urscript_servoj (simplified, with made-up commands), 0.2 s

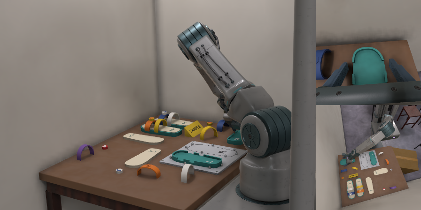R joints 25 57 -40 99 142 2 88, 380 -576 18, 2 -69 -73, -100 -2 -1, 92. Torso joints 486. Base. Camera -406 1165 665, 54 -79 -27, -83 -55 -5
servoj([0.4405, 0.9960, -0.6900, 1.7334, 2.4702, 0.0331, 1.5353])
rq_move(42)
set_torso([0.486])
set_base([0.000, 0.000, 0.0000])

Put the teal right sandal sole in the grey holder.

servoj([0.4492, 0.9892, -0.6772, 1.7315, 2.4628, 0.0203, 1.5296])
rq_move(135)
set_base([0.000, 0.000, -0.0003])
